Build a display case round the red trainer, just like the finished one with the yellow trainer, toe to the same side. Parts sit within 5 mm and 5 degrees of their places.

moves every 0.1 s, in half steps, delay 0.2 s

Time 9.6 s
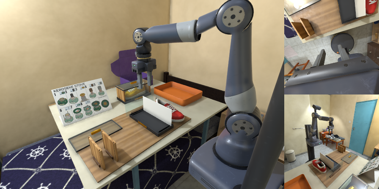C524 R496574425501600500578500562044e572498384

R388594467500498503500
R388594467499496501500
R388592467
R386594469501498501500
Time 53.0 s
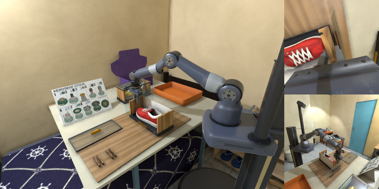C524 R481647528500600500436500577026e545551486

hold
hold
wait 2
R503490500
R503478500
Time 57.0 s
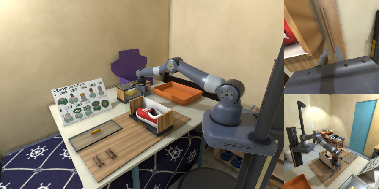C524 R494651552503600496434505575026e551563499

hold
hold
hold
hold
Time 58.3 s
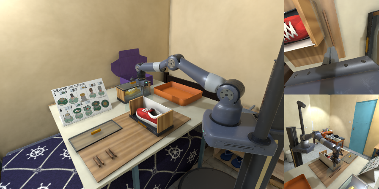C524 R493636552503600496434505575003e552557498

R499406475500488500500
R496426460501474501500
R495454445501454501500
R493478435501438501500
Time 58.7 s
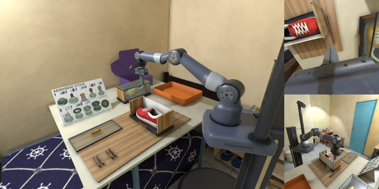C524 R493612550503600496431505572003e554547495

R493492429500428503500
R491496428500424503500
R493498429500424503500
R494498431500422503500
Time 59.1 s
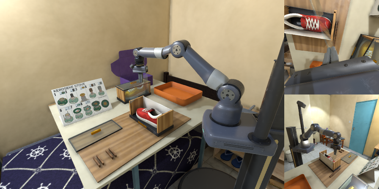C524 R492606537503600499407503535003e556534485

R494498431499422501500
R493498429499422501500
R493500438497432503500
R495502448497444503500
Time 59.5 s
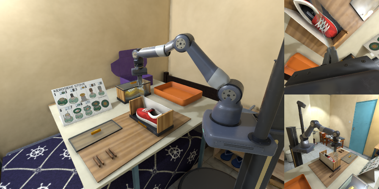C524 R490606521501600500403501477003e558525476

R498510465499462501500
R500514483500480500500
R501510493
hold
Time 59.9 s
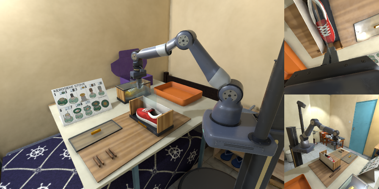C524 R488608510500600500421500439003e559521470

R503498500
hold
hold
R501498493
R502498483
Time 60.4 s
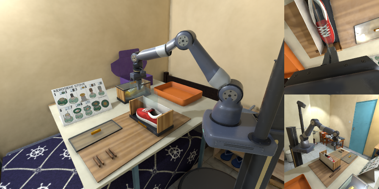C524 R488609509500600500423500436003e558522470

R504498467
R505500455
R503500448
R503500450
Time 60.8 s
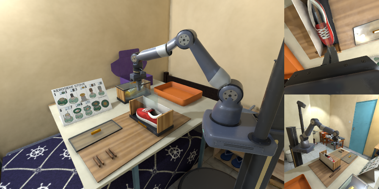C524 R488610504500600500423500436003e559520468

R503502465
R502504480497500500500
R501508490
R503510497
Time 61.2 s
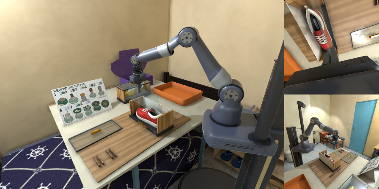C524 R488611495500600500423500436003e560518463

R503512500
R503512500
R503512500
R503510500
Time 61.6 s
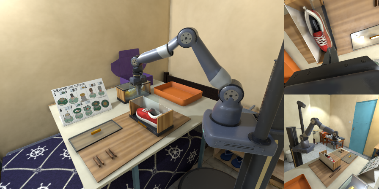C524 R488613495500600499423499436003e559518463

hold
hold
R503498500
hold
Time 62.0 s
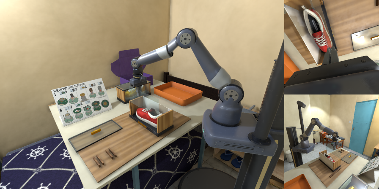C524 R489615495500600499423499436003e558519464

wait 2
R501510499
R501526499
R501550499
R503568500
R503580500
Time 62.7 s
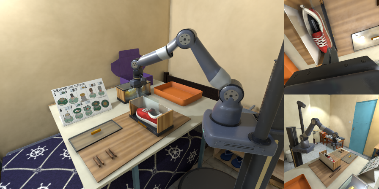C524 R488618495500600499423499436003e557520464

R500578500
R501568499
R501554499
R501538499
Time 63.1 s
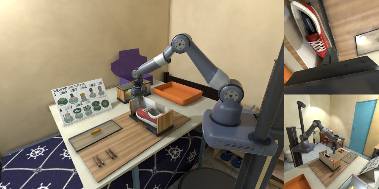C524 R488635495500600499423500436003e552526467

R501524499
R503516500
R503514500
R501508499
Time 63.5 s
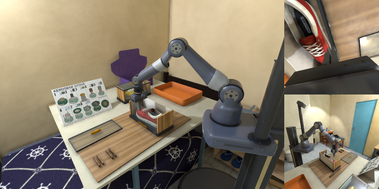C524 R488645495500600499423500436003e548531468

hold
hold
hold
hold
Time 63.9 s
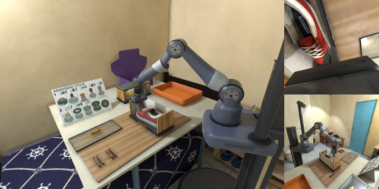C524 R488647494500600499423500436003e547532469

R501498501500500500510
hold
hold
hold
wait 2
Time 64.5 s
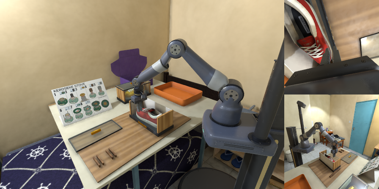C524 R488647495500600499423500436013e547532469

R501494499
R501484499
R503468500
R503448500
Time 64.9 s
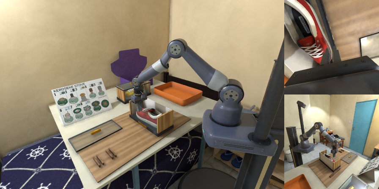C524 R488646495500600499423500436013e547532469

R503434500
R503430500
R503442500
R503460500
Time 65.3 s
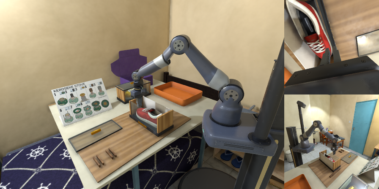C524 R488635495500600499423500436013e551527467

R503478500
hold
hold
hold
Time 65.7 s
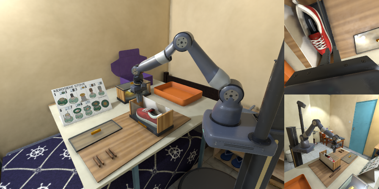C524 R489627495500600499423500436013e554523466

B500503499
B499511496
B497524492
B495536488
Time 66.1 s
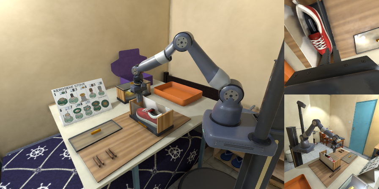C524 R489627494500600499423500436013e554523465

R500496494 B494546485
B494554482
B493559480
B493562479
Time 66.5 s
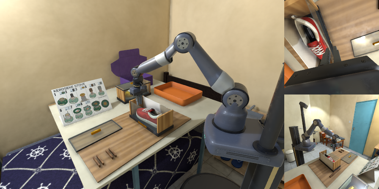C524 R488627483500600499420500439013e553523453

B493563479
B493560480
B494555481
B495548483
